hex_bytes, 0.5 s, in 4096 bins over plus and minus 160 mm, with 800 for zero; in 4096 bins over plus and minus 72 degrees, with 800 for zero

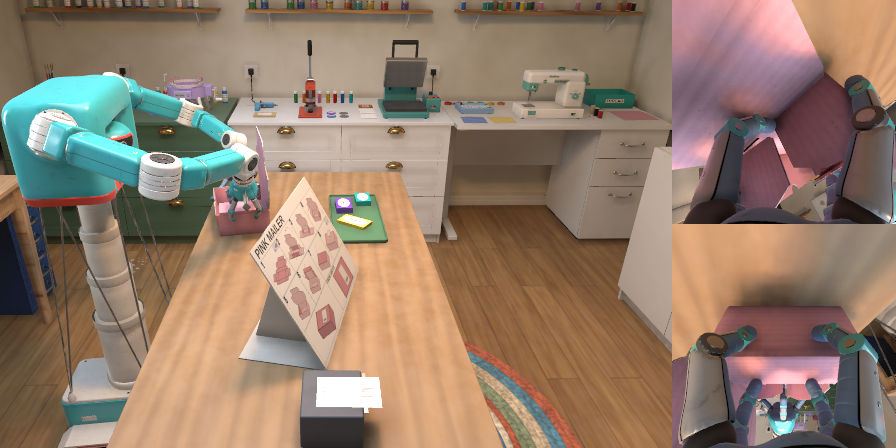R -278 693 1549, -11 90 42, -84 -31 45, 79, tips 0 -46 123, 47 0 123, 0 46 123, -46 0 123. L -326 747 1756, 15 77 -62, 98 -1 22, 126, tips 0 81 117, 21 0 122, 0 -93 111, -85 0 117. Base. Camera 773, 0 43 90, 100 -1 0

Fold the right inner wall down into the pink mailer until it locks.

8187E18678EA8E38045FE8008008008008008008008008008018007F2800800800800800800000800800800800800800800800800800800800800800800
